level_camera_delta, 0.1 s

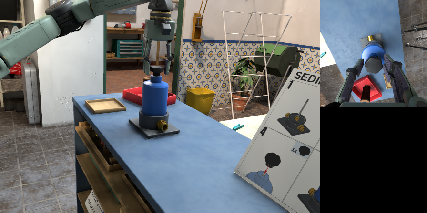R 1 166 878, 0 100 0, -97 0 -24, 52. Base. Camera 371, 2 32 95, 100 -7 0

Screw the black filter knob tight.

R500500500500466500477 B500500500
